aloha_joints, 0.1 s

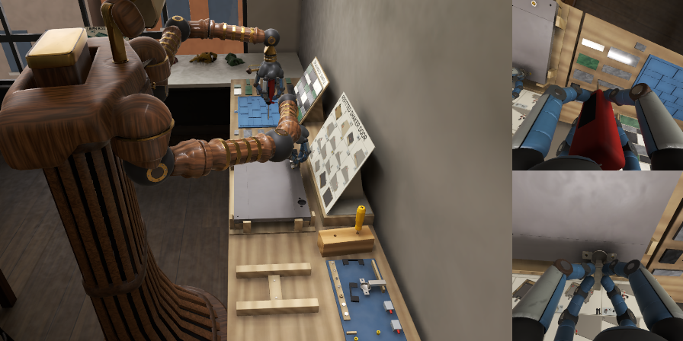R joints -21 75 -83 54 62 -85 35, 682 331 105, 21 -3 -98, 75 65 14, 18, tips 0 -19 177, 21 4 177, 3 19 177, -19 -3 176. L joints 79 102 -99 89 102 -82 -26, 619 644 281, -2 -1 -100, -83 56 1, 35, tips 0 29 177, 30 -3 177, 2 -26 176, -25 -2 176. Torso joints 401. Base. Camera 181 -1121 1097, 17 80 -57, 98 -21 -1
[1.372, 1.780, -1.734, 1.561, 1.787, -1.424, -0.445, 0.18, 0.000, 0.029, 0.177, 0.030, -0.003, 0.177, 0.002, -0.026, 0.176, -0.025, -0.002, 0.176, -0.362, 1.303, -1.457, 0.944, 1.074, -1.479, 0.614, 0.09, 0.000, -0.019, 0.177, 0.021, 0.004, 0.177, 0.003, 0.019, 0.177, -0.019, -0.003, 0.176, 0.401, 0.000, 0.000, 0.000]

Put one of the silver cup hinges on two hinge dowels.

[1.373, 1.782, -1.733, 1.562, 1.788, -1.425, -0.445, 0.11, -0.002, 0.005, 0.163, -0.004, -0.003, 0.156, 0.004, 0.009, 0.153, 0.010, -0.002, 0.153, -0.365, 1.299, -1.438, 0.917, 1.099, -1.478, 0.584, 0.02, 0.002, -0.009, 0.172, 0.007, -0.009, 0.169, -0.009, 0.006, 0.170, -0.010, 0.009, 0.172, 0.401, 0.000, 0.000, 0.000]
